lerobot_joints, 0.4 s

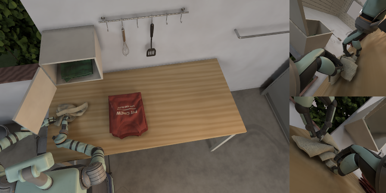R joints 43 3 -55 84 -19 -97 110, 557 27 821, 65 -14 -75, 73 -15 67, 19, tips 13 24 104, 18 56 105, 4 56 106. L joints 65 62 -84 89 29 29 28, 557 123 843, 32 -59 -74, -35 66 -67, 0, tips 13 -34 104, 18 -45 105, 4 -46 104. Torso joints 211. Base. Camera -106 -489 2335, 46 -7 -89, -15 -99 0
{"right_j1.pos": 43.1, "right_j2.pos": 3.4, "right_j3.pos": -55.0, "right_j4.pos": 83.7, "right_j5.pos": -18.8, "right_j6.pos": -96.9, "right_j7.pos": 109.9, "right_grip.pos": 24, "right_thumb_x.pos": 12.6, "right_thumb_y.pos": 23.9, "right_thumb_z.pos": 104.0, "right_index_x.pos": 17.7, "right_index_y.pos": 55.8, "right_index_z.pos": 105.4, "right_middle_x.pos": 3.6, "right_middle_y.pos": 55.9, "right_middle_z.pos": 105.6, "left_j1.pos": 65.4, "left_j2.pos": 61.7, "left_j3.pos": -84.4, "left_j4.pos": 89.4, "left_j5.pos": 28.9, "left_j6.pos": 28.7, "left_j7.pos": 28.4, "left_grip.pos": 0, "left_thumb_x.pos": 12.7, "left_thumb_y.pos": -34.1, "left_thumb_z.pos": 103.6, "left_index_x.pos": 17.5, "left_index_y.pos": -45.4, "left_index_z.pos": 104.8, "left_middle_x.pos": 3.6, "left_middle_y.pos": -45.6, "left_middle_z.pos": 104.5, "t1.pos": 211.3, "forward.pos": 0.0, "left.pos": 0.0, "turn_left.pos": 0.0}

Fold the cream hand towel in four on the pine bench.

{"right_j1.pos": 43.2, "right_j2.pos": 3.3, "right_j3.pos": -55.0, "right_j4.pos": 83.3, "right_j5.pos": -18.9, "right_j6.pos": -96.7, "right_j7.pos": 110.0, "right_grip.pos": 0, "right_thumb_x.pos": 15.1, "right_thumb_y.pos": 44.0, "right_thumb_z.pos": 97.4, "right_index_x.pos": 17.2, "right_index_y.pos": 41.6, "right_index_z.pos": 100.8, "right_middle_x.pos": 3.6, "right_middle_y.pos": 47.5, "right_middle_z.pos": 102.5, "left_j1.pos": 65.1, "left_j2.pos": 61.5, "left_j3.pos": -84.4, "left_j4.pos": 89.0, "left_j5.pos": 28.7, "left_j6.pos": 29.1, "left_j7.pos": 28.2, "left_grip.pos": 2, "left_thumb_x.pos": 12.8, "left_thumb_y.pos": -32.4, "left_thumb_z.pos": 104.0, "left_index_x.pos": 17.6, "left_index_y.pos": -46.0, "left_index_z.pos": 104.8, "left_middle_x.pos": 3.6, "left_middle_y.pos": -46.3, "left_middle_z.pos": 104.9, "t1.pos": 211.3, "forward.pos": 0.0, "left.pos": 0.0, "turn_left.pos": 0.0}
